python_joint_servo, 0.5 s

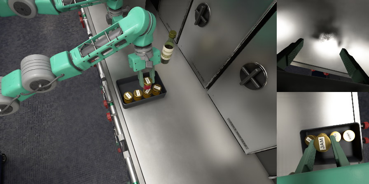R joints 2 70 30 14 97 143 20, 666 -360 1184, 1 -42 -91, -100 -4 0, 37. L joints -18 96 -12 20 47 -131 66, 666 15 1123, 1 0 -100, 0 -100 0, 104. Torso joints 612. Base. Camera 451 -668 1755, 25 43 -87, 92 -40 7
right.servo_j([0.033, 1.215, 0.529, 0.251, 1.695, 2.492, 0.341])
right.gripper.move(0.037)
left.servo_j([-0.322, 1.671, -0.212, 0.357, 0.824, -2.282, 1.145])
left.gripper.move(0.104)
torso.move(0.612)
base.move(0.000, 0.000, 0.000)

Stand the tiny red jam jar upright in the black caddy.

right.servo_j([-0.029, 1.269, 0.438, 0.261, 1.705, 2.479, 0.396])
right.gripper.move(0.026)
left.servo_j([-0.321, 1.673, -0.213, 0.355, 0.822, -2.279, 1.144])
